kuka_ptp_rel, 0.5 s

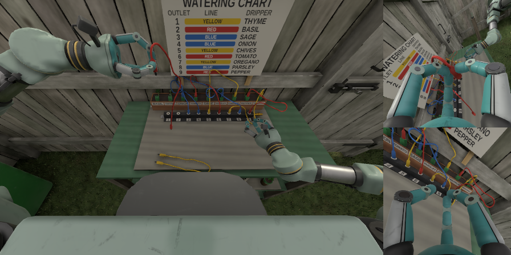R joints 46 72 -92 134 -18 -73 -144, 481 -301 163, 97 10 -22, 10 -99 1, 17, tips 0 -34 147, 8 3 147, -6 3 146. L joints 77 62 -56 122 -63 41 -134, 446 94 470, 22 -96 -16, -98 -21 -6, 7, tips 0 24 131, 5 1 131, -5 1 131. Torso joints 426. Base. Head 0 53. Camera 99 0 633, 60 0 -80, 0 -100 0

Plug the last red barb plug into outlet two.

R: GRIP(15.7)
L: PTP_REL {A1 3.01, A2 -0.78, A3 0.54, A4 -1.23, A5 -0.45, A6 2.00, A7 2.15}
L: GRIP(20.1)
